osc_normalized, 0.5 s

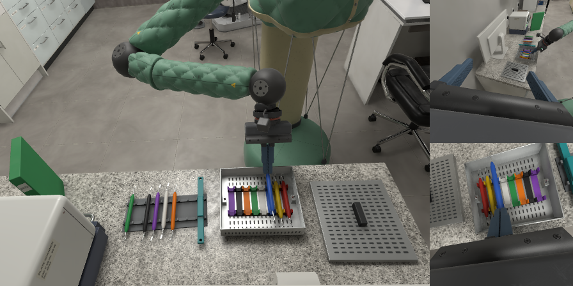R 588 -440 72, 53 -17 -83, -30 -95 1, 0. L 810 67 444, 10 -92 -37, -95 2 -31, 110. Base. Camera 955 -643 643, -65 13 -75, 28 96 -8

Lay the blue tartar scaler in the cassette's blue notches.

[0.002, 0.018, -0.026, 0.001, -0.006, 0.000, 1.00, -0.002, 0.000, 0.001, 0.000, 0.000, 0.000, -1.00, 0.000, 0.000, 0.000]
